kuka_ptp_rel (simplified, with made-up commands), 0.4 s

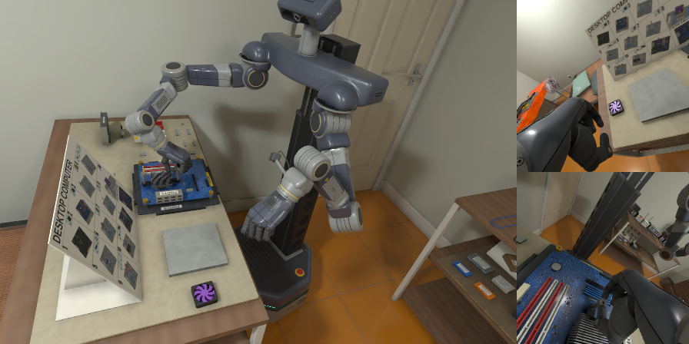R joints 23 83 -97 63 120 -96 -115, 450 -100 83, 0 0 -100, -90 43 0, 3, tips 17 34 106, 19 60 109, 7 44 69, -10 40 61, -21 40 55. L joints 72 45 -46 116 46 -102 5, 431 354 182, 0 0 -100, -100 0 0, 4, tips 18 -33 107, 18 -61 108, 6 -43 74, -10 -40 66, -21 -39 59. Torso joints 538. Base. Camera 835 772 797, -54 -61 -58, -80 58 14

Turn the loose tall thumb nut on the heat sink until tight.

R: PTP_REL {A1 9.31, A2 -0.45, A3 -0.15, A4 8.96, A5 1.33, A6 13.81, A7 19.24}
R: GRIP(0.0)
R: SET_index({index_x 0.1, index_y -1.1, index_z -1.2})
R: SET_middle({middle_x 0.0, middle_y 0.1, middle_z -4.2})
R: SET_ring({ring_x 0.1, ring_y 0.4, ring_z -3.0})
R: SET_little({little_x -0.7, little_y 0.0, little_z -2.4})
L: PTP_REL {A1 -0.09, A2 0.17, A3 0.08, A4 -0.12, A5 0.10, A6 -0.04, A7 0.05}
L: GRIP(3.4)
SET_torso({t1 -0.8})
